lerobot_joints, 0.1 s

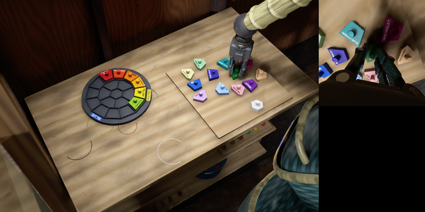R joints 147 29 -7 112 -36 -35 67, 645 -451 47, 0 0 -100, -86 -51 0, 28. Torso joints 446. Base. Camera 37 391 1188, 47 -34 -81, -63 -78 -4
{"j1.pos": 147.4, "j2.pos": 28.7, "j3.pos": -6.7, "j4.pos": 112.1, "j5.pos": -35.8, "j6.pos": -35.2, "j7.pos": 67.5, "grip.pos": 25, "t1.pos": 446.4, "forward.pos": 0.0, "left.pos": 0.0, "turn_left.pos": 0.0}

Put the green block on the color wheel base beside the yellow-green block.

{"j1.pos": 147.4, "j2.pos": 28.8, "j3.pos": -6.7, "j4.pos": 112.2, "j5.pos": -36.0, "j6.pos": -35.3, "j7.pos": 67.1, "grip.pos": 0, "t1.pos": 446.4, "forward.pos": 0.0, "left.pos": 0.0, "turn_left.pos": 0.0}
